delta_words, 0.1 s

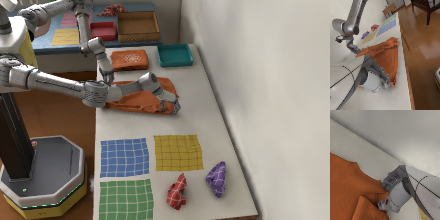R 50 1270 1385, 2 100 0, 99 -2 -11, 39, tips 14 21 134, 25 77 136, 7 77 135, -11 77 131. L -331 1271 1625, 0 100 0, -58 0 82, 0, tips 18 -45 134, 27 -54 136, 5 -53 135, -11 -51 131. Base. Camera 1288, 1 68 74, 100 -2 0

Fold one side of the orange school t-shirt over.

R right 9 down 4 near 1 tipaway 0 close 15t501504500m500500500 L right 1 down 2 away 1 tipaway 0t507454472i491527485m500513492 B500500500
